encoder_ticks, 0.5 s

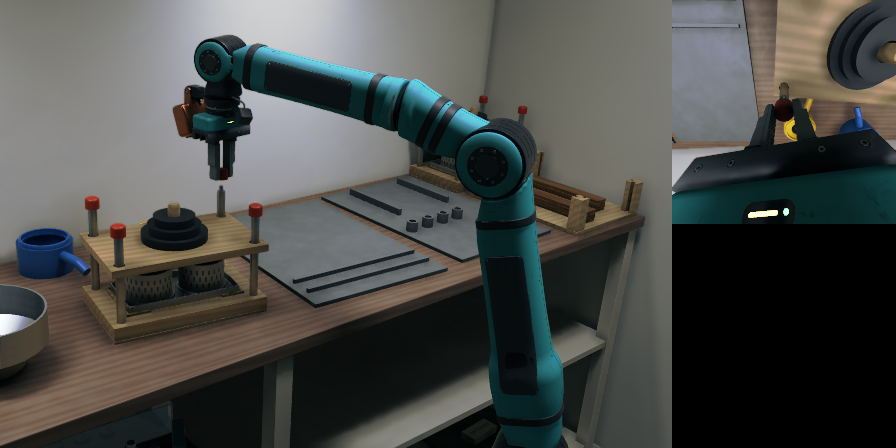R joints -42 8 76 0 96 16, 560 457 235, 0 0 -100, -45 89 0, 24. Base. Camera -971 903 749, 85 -39 -36, -40 -92 6
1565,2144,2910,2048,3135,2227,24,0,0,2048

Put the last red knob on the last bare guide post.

1565,2138,2946,2048,3106,2227,0,0,0,2048
